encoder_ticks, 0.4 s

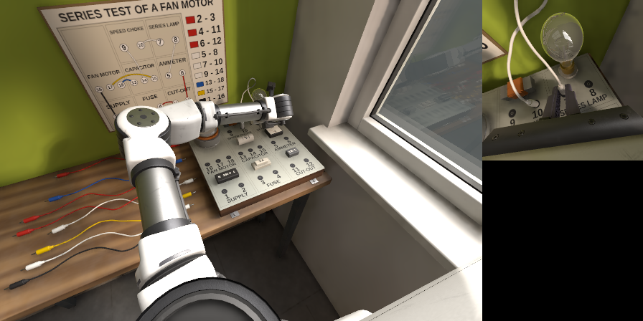R joints -10 98 103 93 -49 -71 -90, 849 -327 68, 73 -7 -68, -10 -100 0, 11. Torso joints 577. Base. Camera 244 -28 567, 63 -24 -74, -35 -94 0
1930,3158,3217,3108,1496,1245,1025,11,577,0,0,2048

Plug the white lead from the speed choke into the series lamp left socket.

1932,3153,3216,3102,1485,1247,1031,0,576,0,0,2048
